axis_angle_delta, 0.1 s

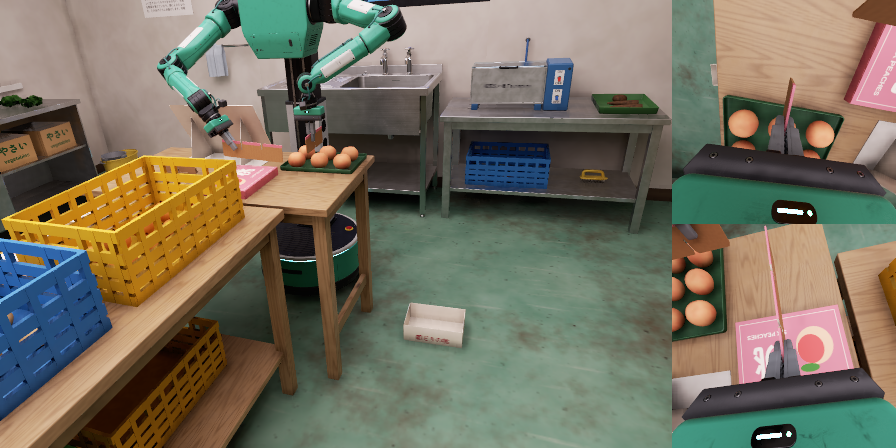R 636 31 954, -1 57 -82, 100 0 -1, 2. L 485 287 953, 0 0 -100, 1 -100 0, 2. Base. Camera 2133 1020 1435, -84 -33 -43, -34 94 -7

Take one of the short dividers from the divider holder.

right position: 0.0 -5.2 -0.4; rotation: 0.99 0.13 0.02 0.7; gripper: 0.0
left position: 0.0 0.0 0.1; gripper: 0.0
base: 0.0 0.0 0.0
